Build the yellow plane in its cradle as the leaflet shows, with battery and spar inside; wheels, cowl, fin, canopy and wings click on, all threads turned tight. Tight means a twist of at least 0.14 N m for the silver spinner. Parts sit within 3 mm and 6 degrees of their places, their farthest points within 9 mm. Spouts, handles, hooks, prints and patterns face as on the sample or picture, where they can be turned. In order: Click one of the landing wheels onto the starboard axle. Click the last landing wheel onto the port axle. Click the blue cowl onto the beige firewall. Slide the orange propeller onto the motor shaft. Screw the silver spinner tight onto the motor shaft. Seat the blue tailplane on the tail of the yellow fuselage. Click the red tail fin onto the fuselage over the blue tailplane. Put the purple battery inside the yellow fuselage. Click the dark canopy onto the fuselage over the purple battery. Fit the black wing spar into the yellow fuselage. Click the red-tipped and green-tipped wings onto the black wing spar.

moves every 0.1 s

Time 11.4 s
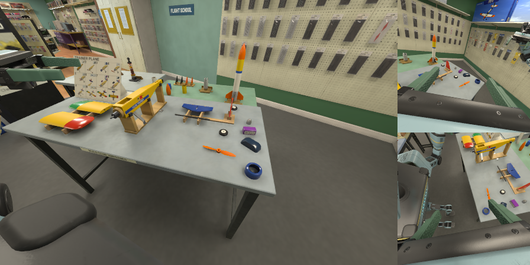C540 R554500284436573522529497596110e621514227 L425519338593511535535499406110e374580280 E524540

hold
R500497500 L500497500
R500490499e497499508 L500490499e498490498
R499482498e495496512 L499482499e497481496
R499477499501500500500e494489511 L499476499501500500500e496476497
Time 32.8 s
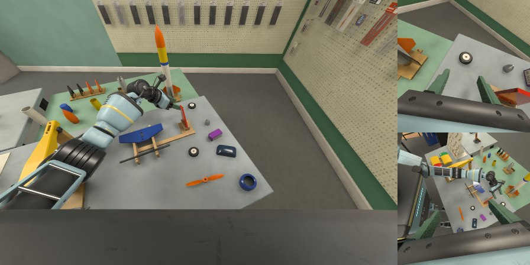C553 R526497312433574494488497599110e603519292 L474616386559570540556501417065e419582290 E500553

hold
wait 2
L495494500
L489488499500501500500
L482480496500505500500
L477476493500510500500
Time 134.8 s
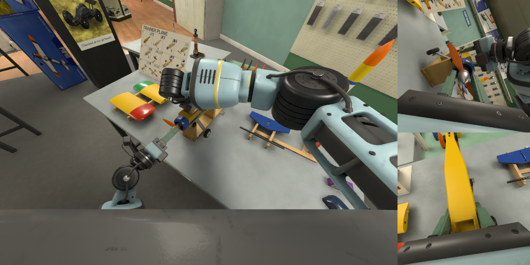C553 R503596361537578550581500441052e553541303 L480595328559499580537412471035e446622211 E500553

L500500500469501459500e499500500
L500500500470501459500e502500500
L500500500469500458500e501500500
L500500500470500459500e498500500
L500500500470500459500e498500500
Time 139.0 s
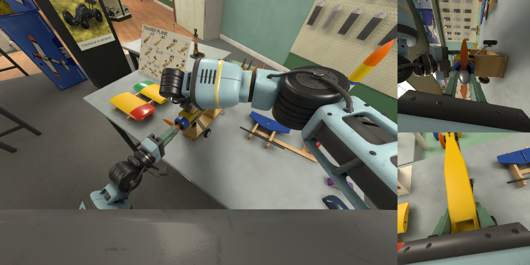C553 R503596361536578550581500442052e553540303 L480595329559499580477596518025e413619219 E500553

L501500501531500541500e488496506
L500500501531500541500
L500500501529500539500
L500500501517500524500
L501500500506500508500
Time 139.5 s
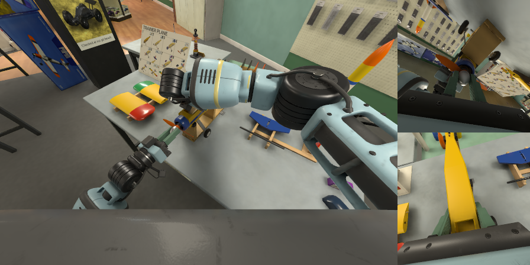C553 R503596361537578550581500441052e553541303 L480595329560499580427542554025e405616223 E500553

hold
hold
L500500500499500499510
hold
hold
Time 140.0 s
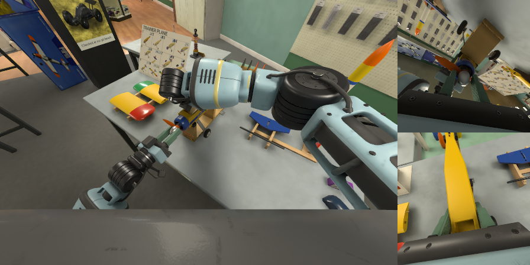C553 R503596361536578550581500441052e553541303 L480595328559499581426540554035e405616223 E500553

hold
L500500500494500490500
L500500500481501474500
L500500500473501463500
L500500500471500460500
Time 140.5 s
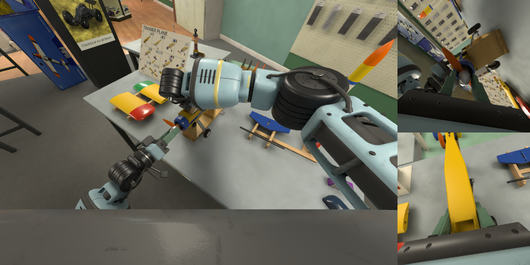C553 R503596361537578550581500441052e553541303 L480595329560499580447574541035e410618221 E500553

L500500499470500459500
L500500499470500459500
L500500500470501460500
L501500500471501460500
L501500500471500459500e546503489
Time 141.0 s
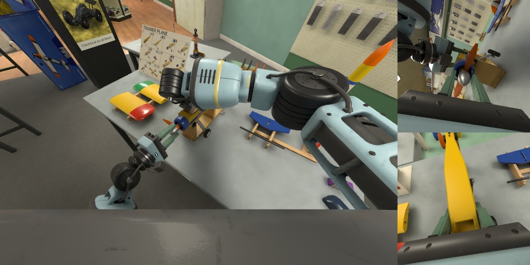C553 R503596361537578550581500441052e553541303 L481595329560499580519597487035e429623214 E500553

L500501500470500459500
L500501499470500460500
L500500500470500460500e523499498
L500500500470501460500e504500500
L499500500471501460500e500500500
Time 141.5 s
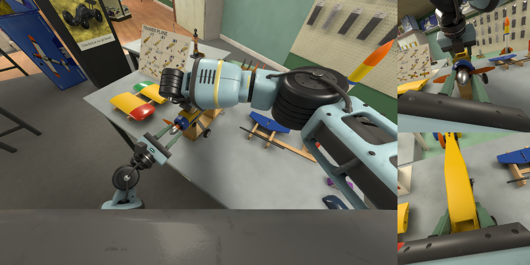C553 R503596361537578550581500441052e553541303 L481595329560499580575536444035e445623212 E500553

L500500500470500459500e502500500
L501500500470500459500e498500500
L500500500470500459500e498500500
L499500500470500460500e501500500
L500500500470501459500e503500500
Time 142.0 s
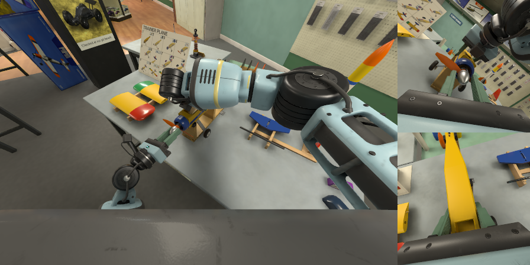C553 R503596361537578550581500441052e553541303 L480595329559499580566444450035e445622212 E500553

L500500500470501459500e501500500
L500500500469500459500e498500500
L500500500470500459500e499500500
L500500500470500460500e502500500
L500500500470501460500e498500501
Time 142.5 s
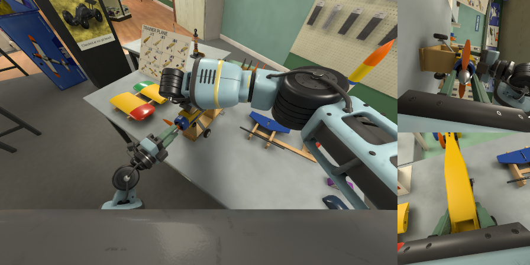C553 R503596361537578550581500441052e553541303 L480595329559499580499400500035e446622212 E500553

L500499500470501459500e496500501
L500501500470500459500e500500500
L500500500470500459500e502500500
L500500500470500459500e503500500
L500500500477500468500e500500500
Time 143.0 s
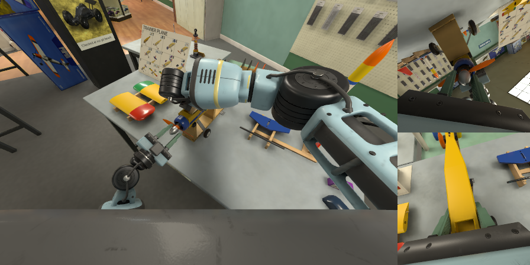C553 R503596361537578550581500441052e553541303 L480595329559499581433443548035e446622212 E500553

L500500500489501485500
L500500500
L500500500499500500500
L500500500500500500465
L500500500
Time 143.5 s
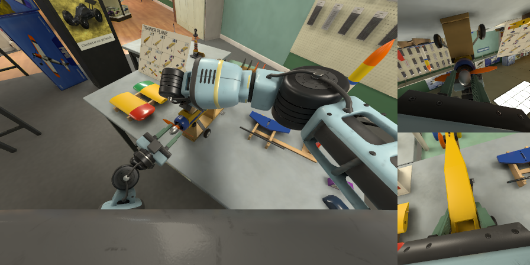C553 R503596361537578550581500441052e553541303 L480595328560499580427458554032e446622212 E500553

hold
hold
hold
hold
L501501500512500518500
L501501500525500535500e462501504
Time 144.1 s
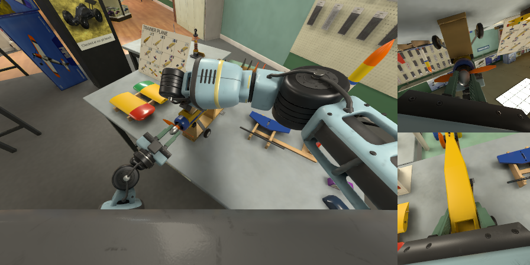C553 R503596361536578550581500442052e553540303 L480595329559499580432447550025e443623212 E500553

L500501501530500542500
L500500501531500543500e455497509
L500500501531499542500
L500500501531499542500e460494512
L500500501531499542500
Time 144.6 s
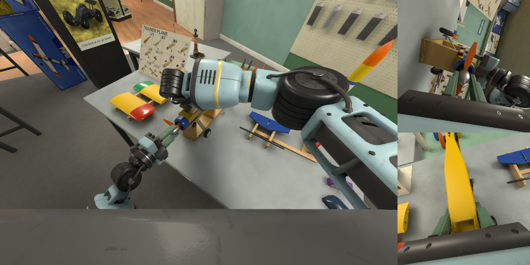C553 R503596361536578550581500442052e553541304 L481595329559499580498400500025e419621217 E500553

L500500501530500541500e476494509
L500500501530500541500e491497504
L500500500531500541500e500500501
L501499500531500541500e499500501
L501499500531500541500e497499502
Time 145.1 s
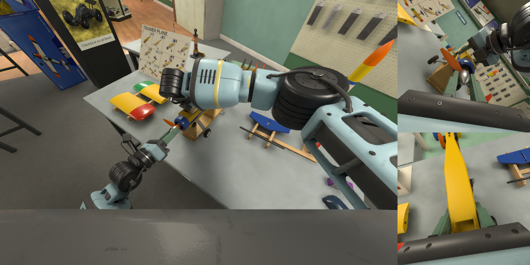C553 R503596361536578550581500442052e553541303 L480595329559500580566443451025e414620219 E500553

L501499500530500540500e498499501
L501499500531500541500e500500501
L501499500531500542500e501501500
L501499501531500541500e498500502
L501499501531501541500e496499502
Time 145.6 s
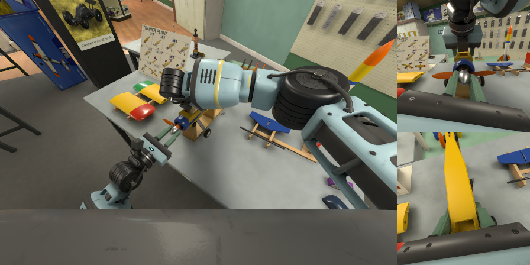C553 R503596361536578550581500442052e553541303 L481595329559499581575537445025e413620219 E500553

L500499500531501541500e498499501
L501499500530500541500e500500500
L501499500530500541500e500500501
L501500500531500541500e501500501
L501500501531500541500e498499502
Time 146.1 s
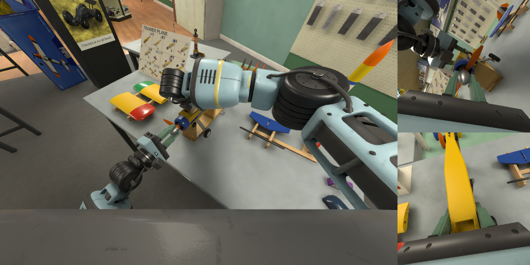C553 R503596361536578550581500442052e553541303 L480595329559499581517598488025e413620219 E500553

L501500501530500541500e497499502
L501500500531500542500e499500501
L501500500531500542500e493498504
L501500501531500542500
L501500501531500541500
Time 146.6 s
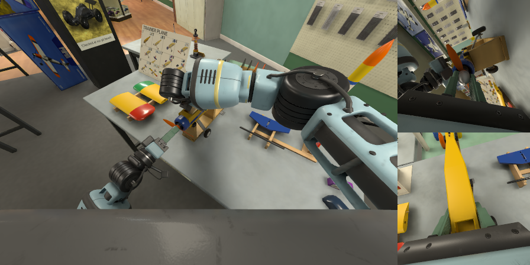C553 R503596361536578550581500442052e553541303 L481595329559499581450578538025e409618222 E500553

L501500501528500538500
L501500501518500524500
hold
L500500501501500501500
hold
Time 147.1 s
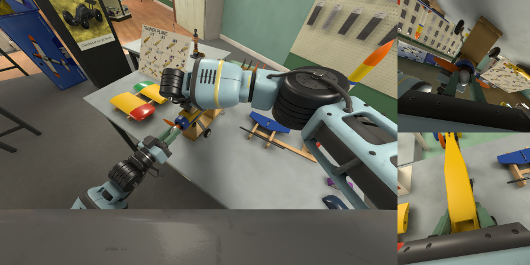C553 R503596361536578550581500442052e553541303 L481595329559499580424533556025e403616225 E500553

L500500501500500500510
hold
L500500500
hold
L500500500497500496500
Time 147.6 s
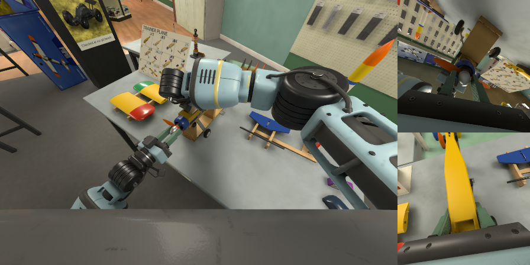C553 R503596361537578550581500441052e553541303 L481595329559499580424532556035e403616225 E500553

L500500500486500481500
L500500500475501465500
L500500499470501458500
L500500500468500457500
L500501500468500457500
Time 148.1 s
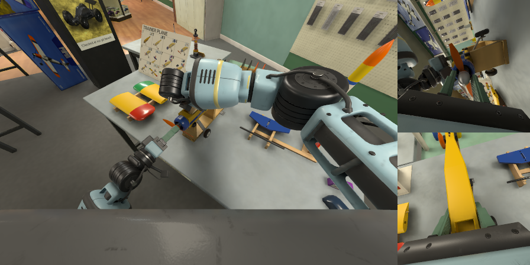C553 R503596361537578550581500441052e553541303 L481595329560499580464589528035e413619220 E500553

L500500499469500457500
L500500499469500457500
L500500500468501457500
L500500500468501457500e548503490
L500501500469500457500
